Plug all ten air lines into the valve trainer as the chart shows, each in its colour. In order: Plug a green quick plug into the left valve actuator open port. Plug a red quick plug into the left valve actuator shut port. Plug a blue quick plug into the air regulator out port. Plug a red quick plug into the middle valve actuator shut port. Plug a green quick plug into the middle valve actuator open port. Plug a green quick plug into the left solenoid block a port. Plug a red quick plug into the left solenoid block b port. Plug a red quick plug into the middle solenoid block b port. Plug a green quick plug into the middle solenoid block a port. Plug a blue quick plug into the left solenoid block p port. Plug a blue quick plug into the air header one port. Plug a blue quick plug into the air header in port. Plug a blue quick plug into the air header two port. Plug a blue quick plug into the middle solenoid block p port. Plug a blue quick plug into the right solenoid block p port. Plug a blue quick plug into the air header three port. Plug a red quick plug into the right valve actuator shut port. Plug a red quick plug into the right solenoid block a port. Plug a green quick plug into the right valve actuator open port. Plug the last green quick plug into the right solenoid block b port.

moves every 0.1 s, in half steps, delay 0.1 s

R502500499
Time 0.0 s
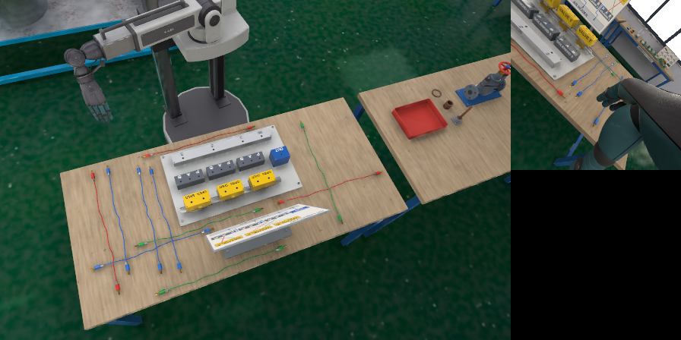C565 R361814463501600500550500414093t515490622i521603619m504605623r487605619l472601598e364764499

Rm500499500
Ri498500500m500485501r500493502l500498501
Ri496500500m500461494r500464501l501481507
Ri495500500m501442477r501442485l504457503
Rm502449466r503439464l509440482
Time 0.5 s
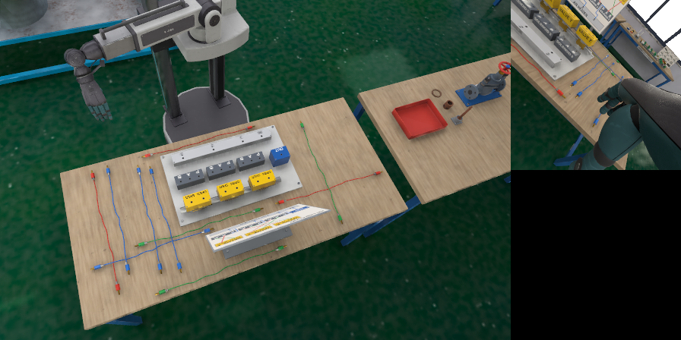C565 R361814463501600500550500414080t515490622i518603619m504566617r487570620l473581605e364764499

Rm502471471r504462462l509452467
Rm501490484r503484472
Rm501497493r501497491l502495487
Rr500499494l502498494
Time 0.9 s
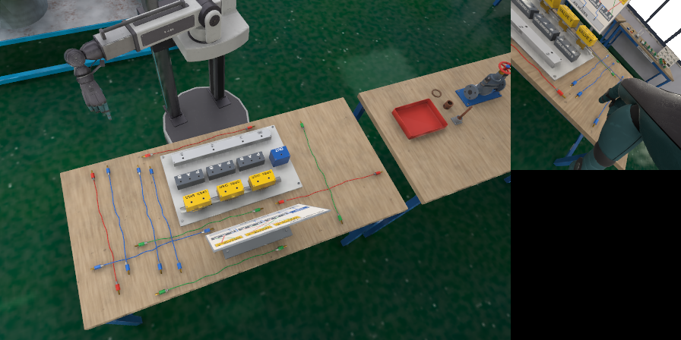C565 R361814463501600500550500414065t515490622i516603619m506537588r491532581l481534574e364764499

R514494497500498500500t500504500i499497501
R530488494499496503500t500508500i499494502
R552488490499492503500t500510500i500491503
R574494488499490503500t500510499i500490502r500500499
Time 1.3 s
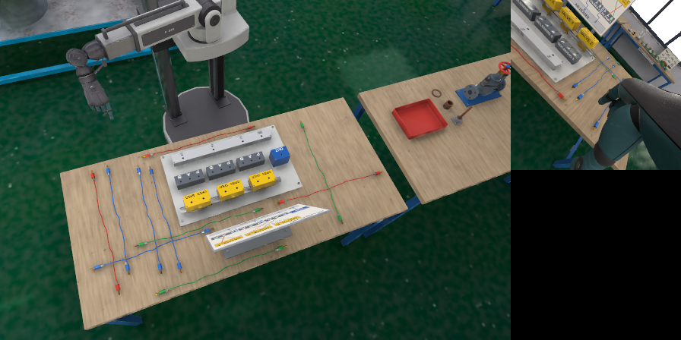C565 R366812462499600500553500415055t515497622i515597620m507536586r491532579l482532571e369763499

R598502484500486500500t500510496i500490497
R617506483501482497500t500511489i500490491
R626510484501478497500t500510487i500490486
R629512486501478497500t501510489i501490487
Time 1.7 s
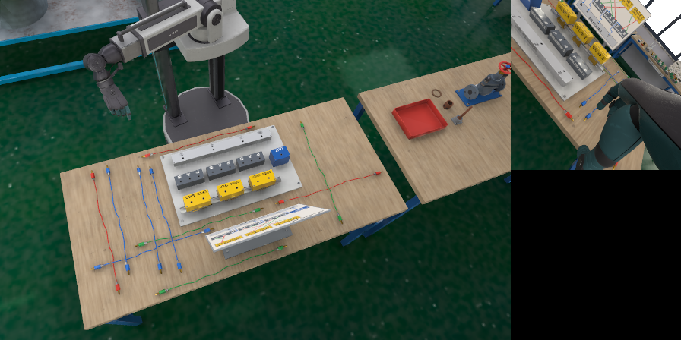C565 R389813459499600500563500422034t515511612i515583613m507536586r491532578l482532571e387764495

R630514483501478497500t501509493i501490492
R629516481502478495500t502510495i502490497
R629518479502478495500t501510497
R628520477504476494500t501504498i501495499
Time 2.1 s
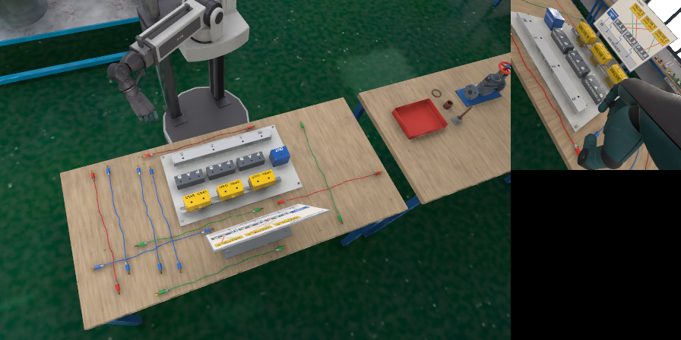C565 R416817455501600502575501433016t517523605i517571606m507536586r491532578l482532571e407766490

R627520475504476494500t500503499i500496499
R628520477504478492500t500502500i500497500
R627520482504478492500t500503500
R628522488504478494500t500501499i500497499r500500499
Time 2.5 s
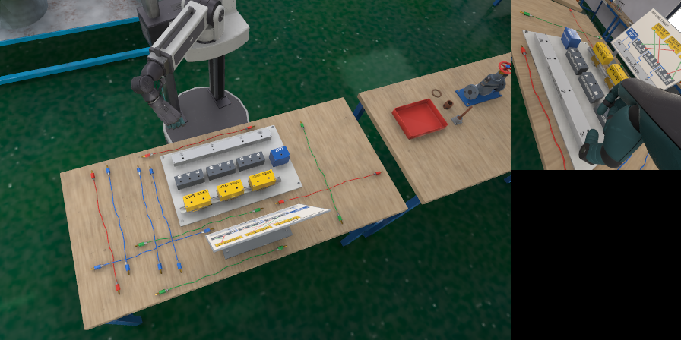C565 R442821451504600506585500447010t517527604i517568605m507536586r491532578l482532571e425770483

R629522492504478494500t501507497i502491496m500499496r500499496l501500497
R629522498506478494500t500499500i500499500m500500501r500500499l500501500
R630524502507478495500t500499501i499503501l500500501
R631524508505478496500i499505502r500500501
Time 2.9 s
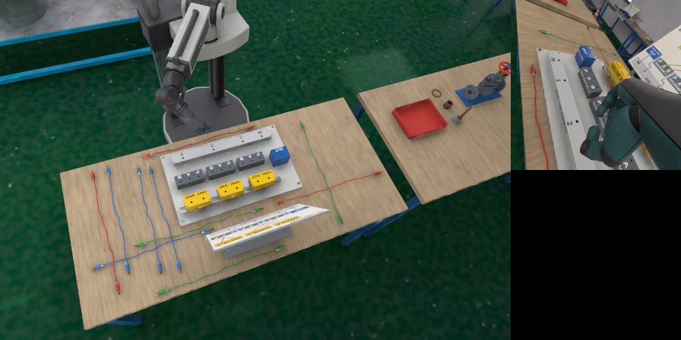C565 R469825451505599511592500461007t517529603i518565604m507536586r491531577l481532570e445774477

R628524513504478494500
R627524516506478494500
R629522515507478495500
R628524513508480497500
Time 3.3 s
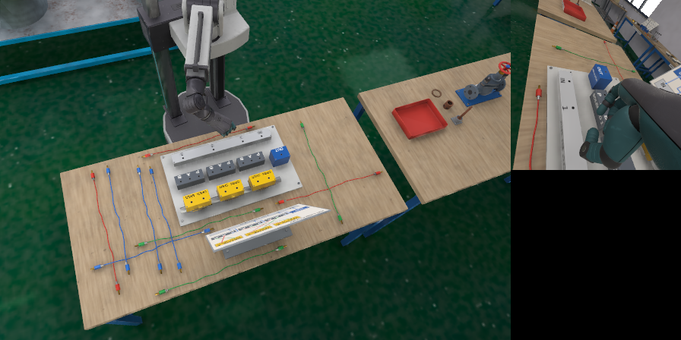C565 R495830454505599516597499477009t517528604i518567605m507536587r491531578l481532570e465779474

R627526512508480497500
R629528509507480495500
R629528509507480495500
R629528511506480498500
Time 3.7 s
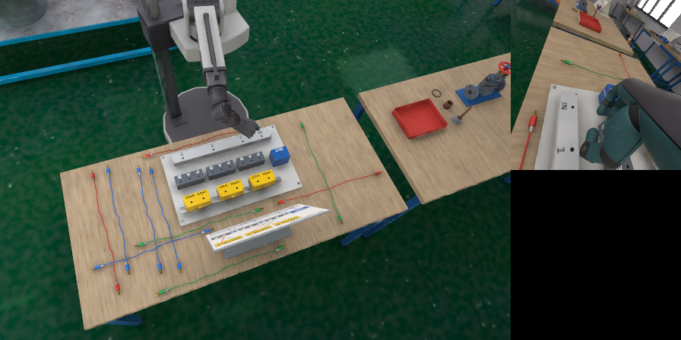C565 R522836457503598521600499492009t517528604i518567605m507536587r491531578l481532570e488784469

R627528512506482498500
R627528512506484498500
R628530513506484498500
R627532516506484498500
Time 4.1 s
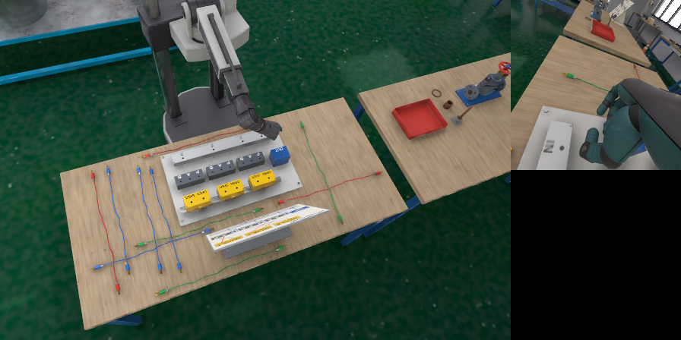C565 R548842460499597525600500505009t517528604i518567605m507536587r491531578l481532570e512789465

R626532519506484498500
R626534519506486498500
R622534520506486500500
R618536521504486501500
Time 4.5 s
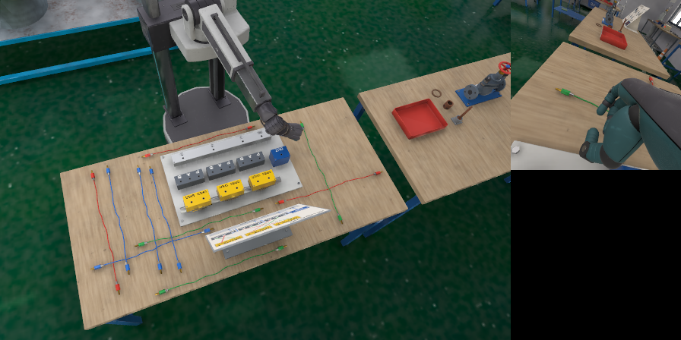C565 R574849465495596529599500516009t517528604i518567605m507536587r491531578l481532570e537796463

R604534522504486499500
R583530519502488499500
R562528514502492499500
R546526509503494501500
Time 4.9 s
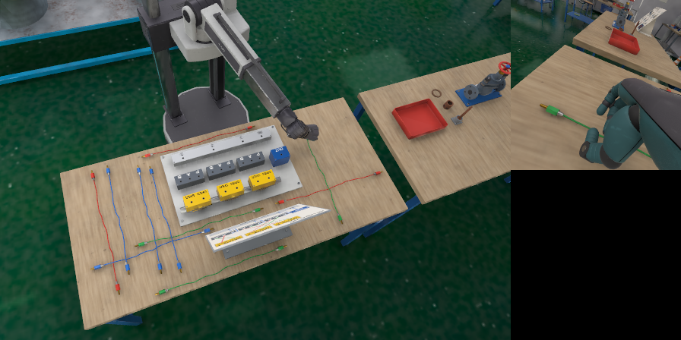C565 R592855469492595530597500525009t517528604i518567605m507536587r491531578l481532570e555802462

R527520505
hold
hold
hold
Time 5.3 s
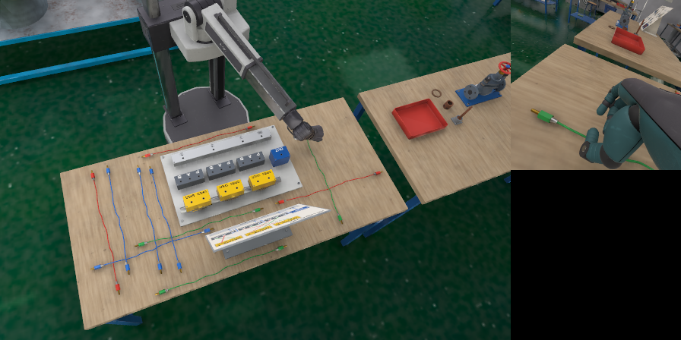C565 R596858470491595531596501526009t517528604i518567605m507536587r491531578l481532570e559805462

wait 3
R499500496
hold
hold
R497500503
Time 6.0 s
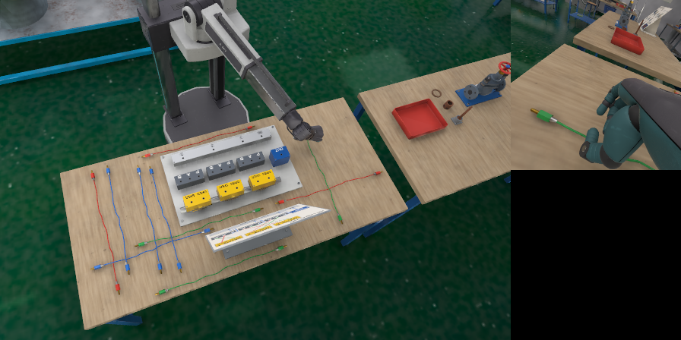C565 R596858470491595531596500526009t517528604i518567605m507536587r491531578l481532570e559805462

R493502522
R488508543502498499500
R484520557
R485532559500498500500
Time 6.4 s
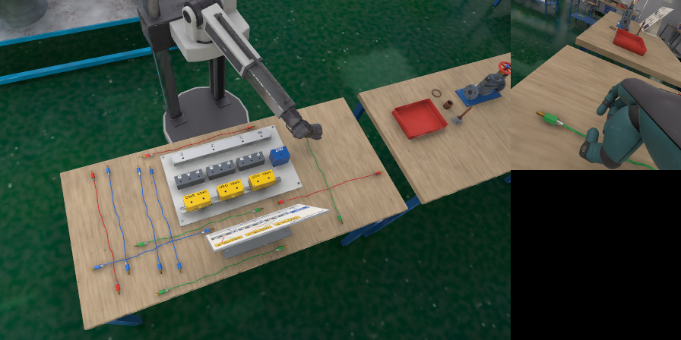C565 R594859476491595531596500527009t517528604i518567605m507536587r491531578l481532570e557807469

R487540547500498500500
R491542533500498500500
R494540519
R497534510
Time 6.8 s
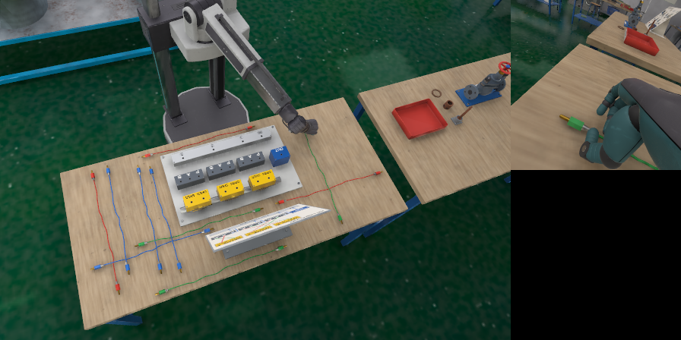C565 R592867485491595531596500528009t517528604i518567605m507536587r491531578l481532570e555814476

R498528505
R498522501
R498518501
R497518499
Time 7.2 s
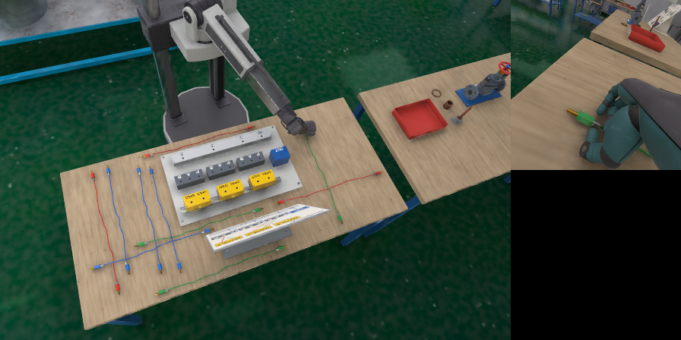C565 R592873486491595531596500528009t518528604i518567604m507536587r491531578l481532570e555817477

hold
Ri499501502
Rt500503500i500498500m500500498r500500498l501500499
Rt500506499i500494499m500498496r500499496l502499497
Rt500510497i501490497m500498496l502499496
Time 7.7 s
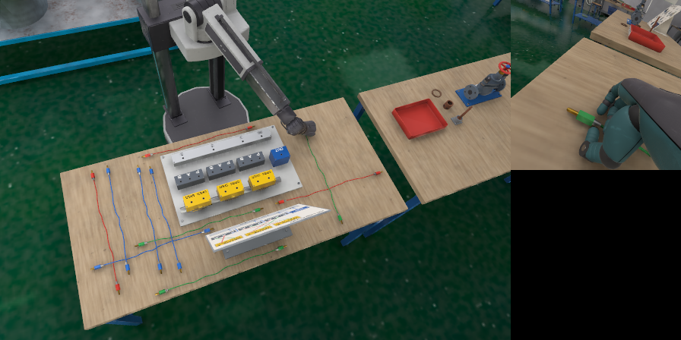C565 R592873486491595531596500528007t518529602i518566603m507536586r491531577l482532570e555818477

R497504499t501516495i503486494m500498496r500499496l502499496
R497494499t501518494i503485493m500498496r500499496l502500496
R497494499t501514496i502490496m500498496r500499496l502500496
R496498499t500509497i500494499m500499496r500499496l501500496
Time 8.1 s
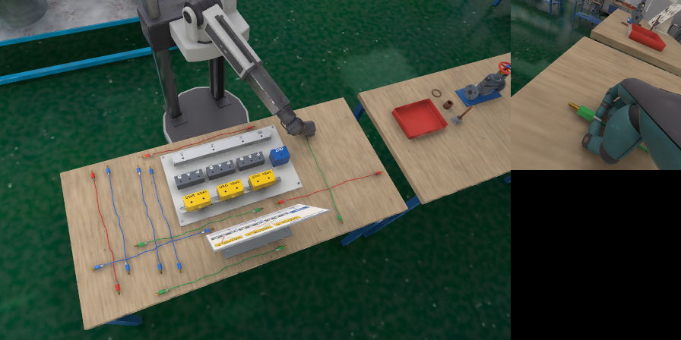C565 R592873486491595531596500528000t519539602i520556600m507533581r492530573l483531564e555817477

Rt500505498i500497500m500499496r500499496l501499496
R497502499t500501500i500500501m500499496r500499496l500499496
Rt500500501i500500501m500499496r500499496l500500497
Rm500501498r500500497l500501501
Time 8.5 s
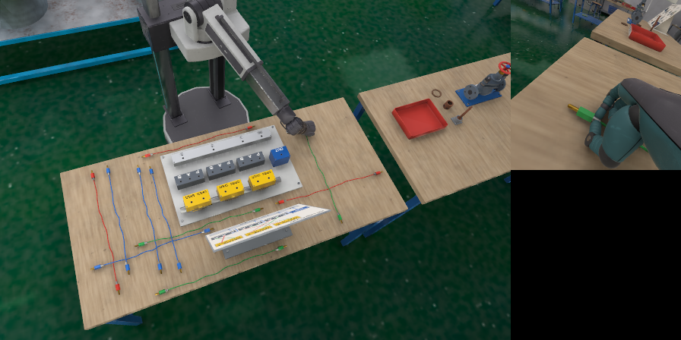C565 R591873486491595531596500528000t518539603i519558603m507532576r492529569l483530559e555817477

Rm500502502r500501501l500501505
Rm500502506r500502504l500501507
Rt500501500m500502507r500501505l500501507
Rt500503499i501496498m500501504r500501502l500501504
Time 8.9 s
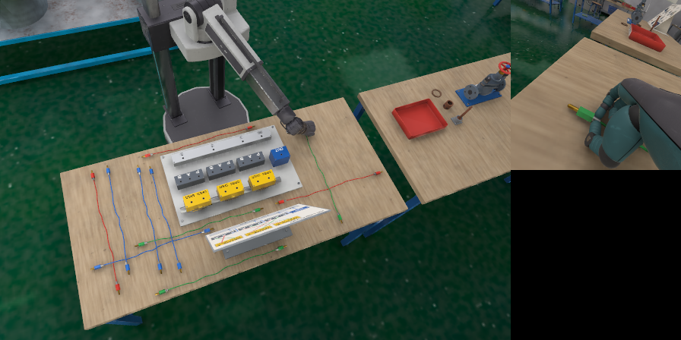C565 R591873486491595531596500528000t518539603i519559604m507533579r492530571l483531563e555817477

Rt500506497i501493496m500500498r500500497l501500500
Rt501508496i502491495m500499496r500499496l501500497
R499500498m500499496r500499496l501500496
R499496498t501508496m500499496r500499496l501500496
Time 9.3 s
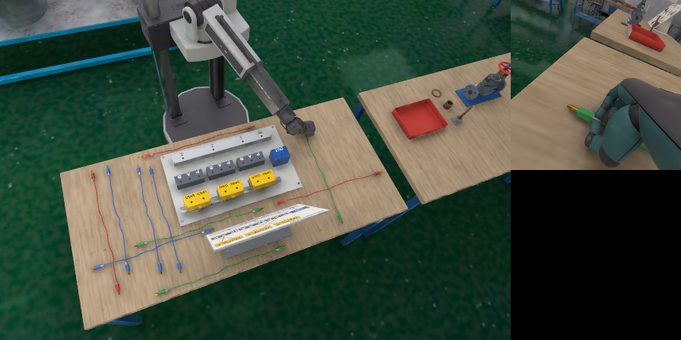C565 R591873486491595531596500528000t518539603i520557603m507534578r492530571l483531563e555817477

R499488498t501507496i500494496m500499496r500499496l501500497
R499480496t500505498i499496498m500499496r500499496l500500497
R499474496t500504498i499497498m500500496r500500496
R500466494m500500498
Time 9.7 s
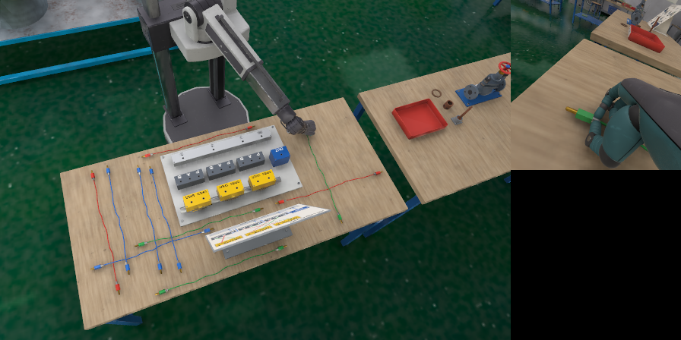C565 R591870486491595531596500528000t517539604i519557603m507532573r492529567l483531558e554814477

R502462493t501504498i501497498l501500501
R500474494
hold
hold
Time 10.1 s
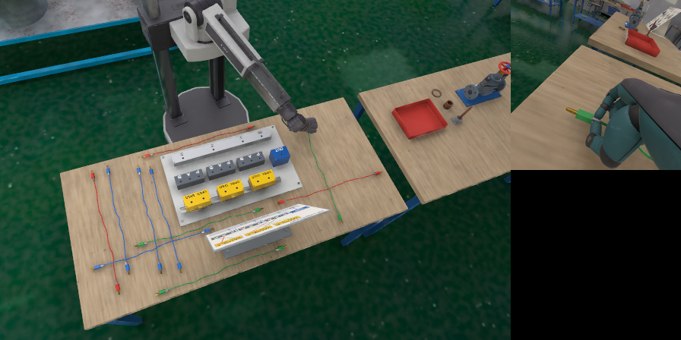C565 R591864485491595531596500528000t517539604i519557603m507533572r492529565l483531558e555810476

hold
R497482492494504500500
R494464483483508500500
R487452471473514501500
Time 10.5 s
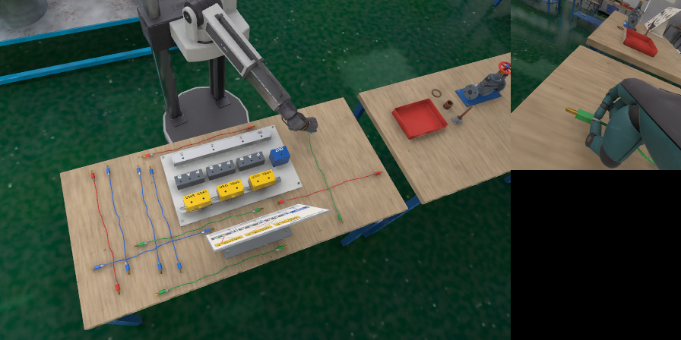C565 R591860484491596526597502525000t517539604i520557603m507533572r492529565l483531558e553806478

R484450461465518502500
R482452456458522502500i500496498m500500501
R481454452456522501500t501505497i500495498m500500499r499500498
R478456451453522500500t501506496i501494497l501500500
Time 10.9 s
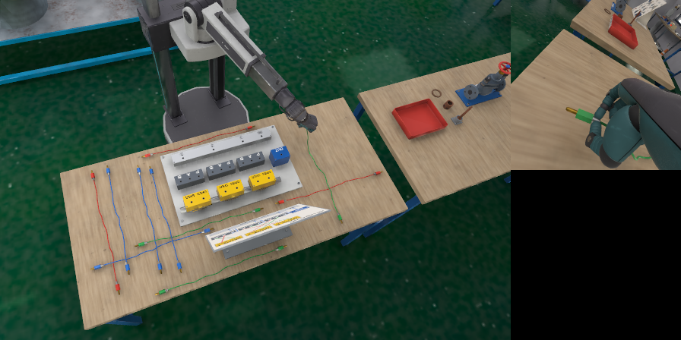C565 R587851474492600500599508509000t517539604i519557603m507532572r492529565l483531558e548793485

R477460449453522498500t501507496
R475462449452522496500t502508496i502493496m500500499
R475462447453520494500t502509495i502492495r500500498
R474464446453518494500i501492495m500500499
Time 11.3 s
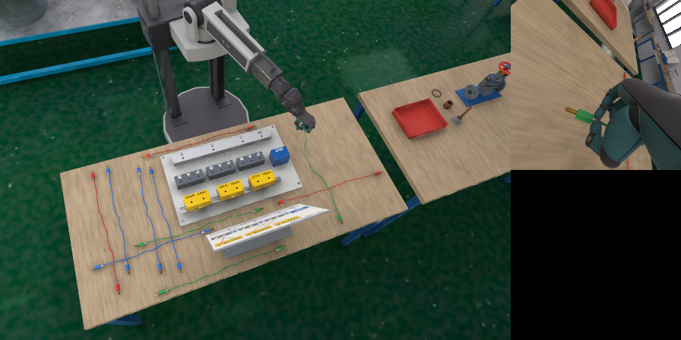C565 R582842462491595469599506491000t517539604i521557603m507533571r492529565l483531557e542787494

R473466444450516492500
R470468441450512490500
R468468439449508489500
R464470436449506489500
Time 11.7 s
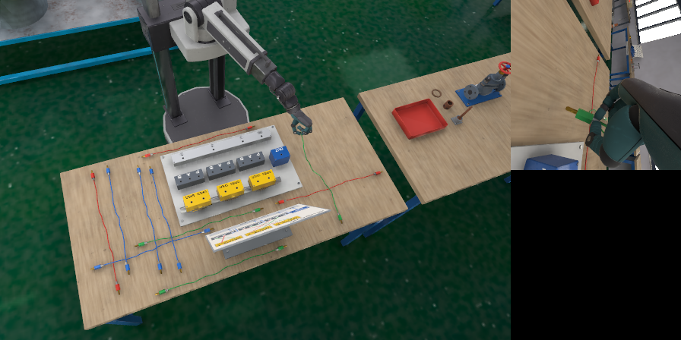C565 R576835449493579439598495482000t517539604i519556603m507533570r492529565l483531557e535789499

R462470435450502486500
R460472431450496486500
R455474429453492487500
R461478440462490490500
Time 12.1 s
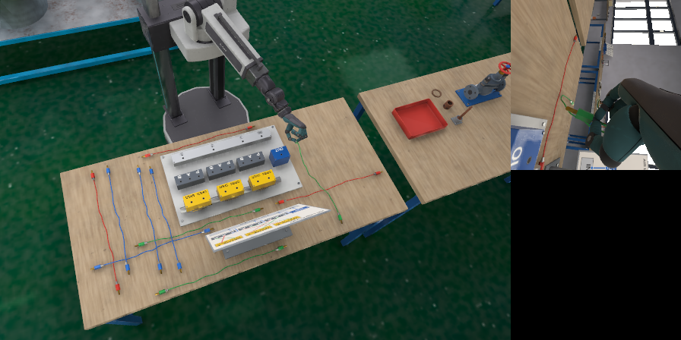C565 R569828435501554416597480488000t517539604i519556603m507533570r492529565l483531557e526796497

R468484452474488492500
R473490461479486495500
R476492462482486496500t501506496i501495497l500500499
R469486449477482495500t501504498i501497499l500501500
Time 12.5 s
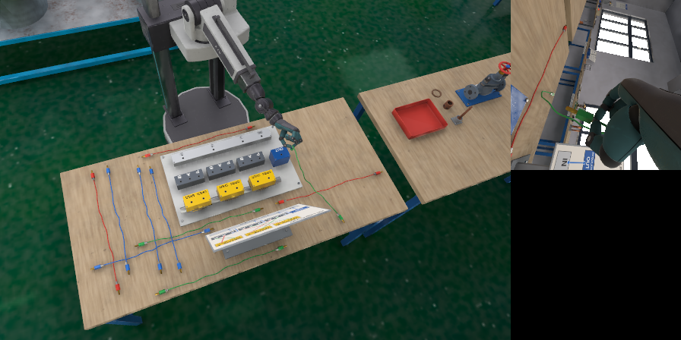C565 R563824427511539409597475501000t517539604i519556603m507533570r492529565l483531557e518800490

R456482431473472497500m500500501l500500501
R447484423474462499500t501505497l501500502
R442490423478456504500t501506496i500495497l501500501
R444494427486454509500t501507496
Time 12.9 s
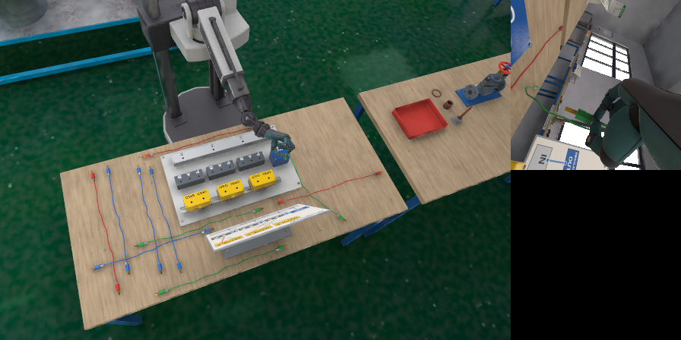C565 R554820412534522409593477529000t517539604i519557604m507533571r492529564l483531557e503804471

R448498432493454515500t501508496i501494496m500500499
R452504439500458519500t502509495i502493496
R459508447505462519500t502510494i502492495
R470514458507470519500
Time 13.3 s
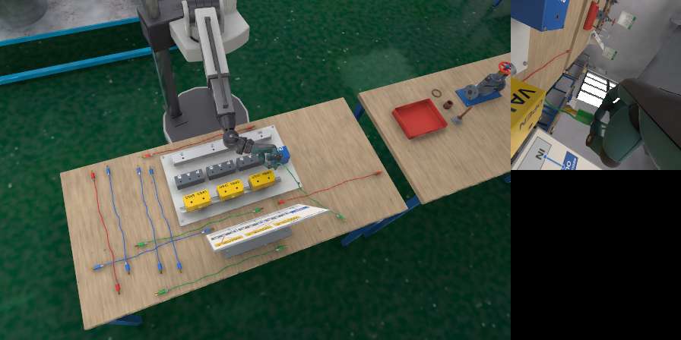C565 R545821401558527423582488557000t517540604i521556603m507533570r492529564l483531557e489801446

R480520469508478516500l501500500
R491516482506488511500
R498508490t502508495i500494496
R501502497t501507496i499495497
